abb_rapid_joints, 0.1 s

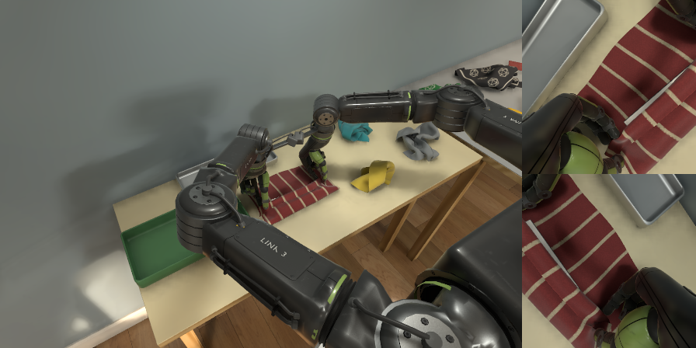R joints 80 16 -92 67 81 -79 38, 518 -63 817, -55 -13 -83, 80 20 -56, 9, tips 15 30 124, 16 64 125, 7 43 74, -10 40 66, -21 39 59. L joints 87 24 -105 71 -89 72 -144, 520 130 815, -55 12 -83, -81 17 56, 19, tips 15 -30 124, 24 -64 125, 6 -64 125, -10 -40 66, -21 -39 59. Torso joints 381. Base. Camera 53 390 1515, 59 -32 -74, -50 -87 -2
T_ROB_R: MoveAbsJ [79.7,16.1,-91.9,66.9,81.1,-79.3,38.1], vmax, fine, tool0;
T_ROB_R: g_MoveTo 8.7;
T_ROB_R: Set_thumb [14.8,29.9,124.2];
T_ROB_R: Set_index [15.5,63.6,125.0];
T_ROB_R: Set_middle [6.6,43.5,74.3];
T_ROB_R: Set_ring [-9.7,40.5,65.7];
T_ROB_R: Set_little [-21.4,39.2,59.3];
T_ROB_L: MoveAbsJ [87.0,24.2,-104.9,71.5,-89.4,71.6,-144.0], vmax, fine, tool0;
T_ROB_L: g_MoveTo 18.7;
T_ROB_L: Set_thumb [15.1,-29.8,124.4];
T_ROB_L: Set_index [23.5,-63.5,125.3];
T_ROB_L: Set_middle [6.3,-63.5,125.5];
T_ROB_L: Set_ring [-10.3,-39.9,66.0];
T_ROB_L: Set_little [-21.3,-39.3,59.1];
Set_torso [381.4];
Set_base [0.0,0.0,0.0];

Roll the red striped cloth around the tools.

T_ROB_R: MoveAbsJ [80.5,17.8,-91.5,69.8,79.7,-78.0,39.4], vmax, fine, tool0;
T_ROB_R: Set_thumb [14.8,29.5,124.2];
T_ROB_R: Set_index [14.9,64.2,125.3];
T_ROB_R: Set_middle [6.5,43.5,74.4];
T_ROB_R: Set_ring [-9.8,40.5,65.8];
T_ROB_R: Set_little [-20.7,39.3,58.9];
T_ROB_L: MoveAbsJ [88.1,25.7,-104.7,74.0,-91.1,70.0,-142.6], vmax, fine, tool0;
T_ROB_L: g_MoveTo 18.9;
T_ROB_L: Set_thumb [15.3,-29.9,124.4];
T_ROB_L: Set_index [23.4,-63.2,125.6];
T_ROB_L: Set_middle [6.2,-64.1,125.5];
T_ROB_L: Set_ring [-10.4,-40.7,65.1];
T_ROB_L: Set_little [-21.6,-39.4,58.4];
Set_base [0.0,0.1,0.0];
